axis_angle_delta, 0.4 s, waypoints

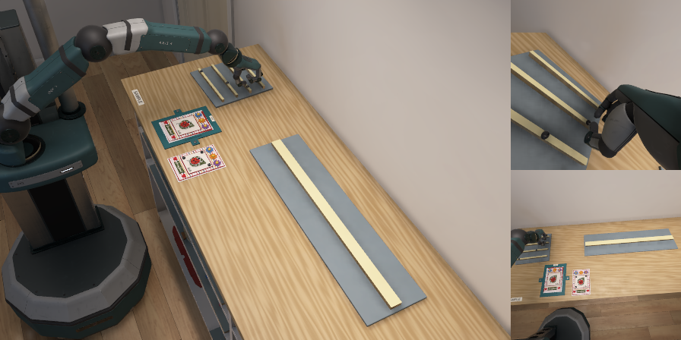R 61 745 30, 0 0 -100, 2 100 0, 4, tips 17 33 106, 18 61 108, 7 44 74. Base. Camera 1304 180 1063, -62 29 -73, 43 90 0

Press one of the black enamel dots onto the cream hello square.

position: -0.4 0.0 -1.4; rotation: -0.13 -0.38 0.92 0.2; thumb: 0.0 0.0 0.0; index: 0.0 -0.1 0.0; middle: 0.0 0.0 0.0
